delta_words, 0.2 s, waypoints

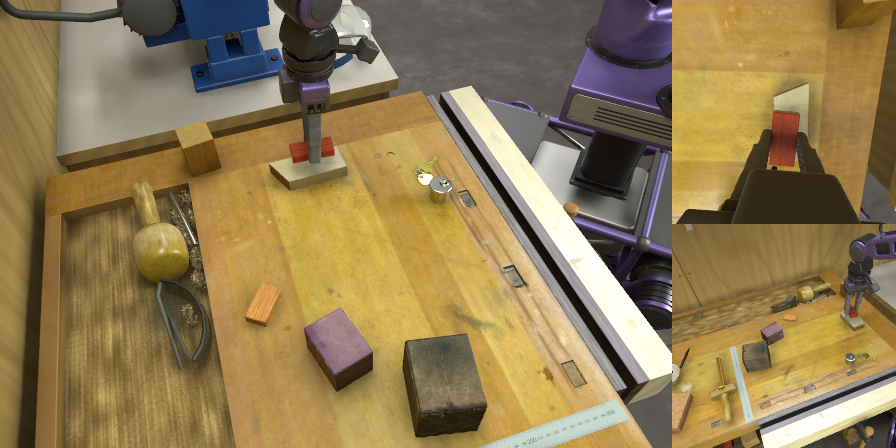R -64 582 624, -6 100 -1, -22 0 98, 29. Camera 649, -4 78 63, 100 5 0

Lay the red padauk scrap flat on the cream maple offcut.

R left 7 down 5 away 11 ccw 5 close 12
